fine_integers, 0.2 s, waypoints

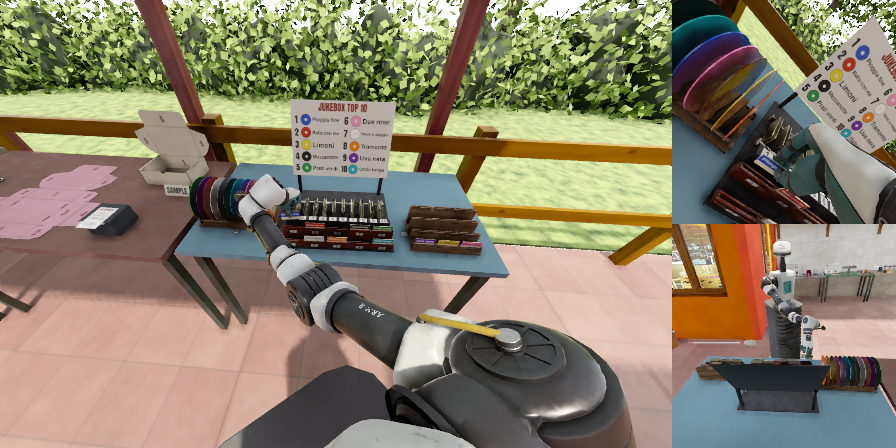R 682 -226 131, 0 -16 -99, 84 -54 8, 0, tips 15 40 124, 24 53 125, 7 52 125, -10 42 56, -22 41 51. Base. Head -31 43. Camera 80 -44 680, 60 -38 -70, -52 -85 2
68207,-22560,13074,26403,14294,-1169,0,1523,4007,12400,2384,5270,12544,665,5228,12544,-1028,4213,5575,-2182,4131,5091,0,0,0,-5497,7513

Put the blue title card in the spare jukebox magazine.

68108,-22807,11761,26435,14312,-1155,31,1606,5061,12006,2247,4717,12342,607,4586,12243,-1051,4235,5561,-2101,4049,5134,-65,-65,-3,-5477,7446
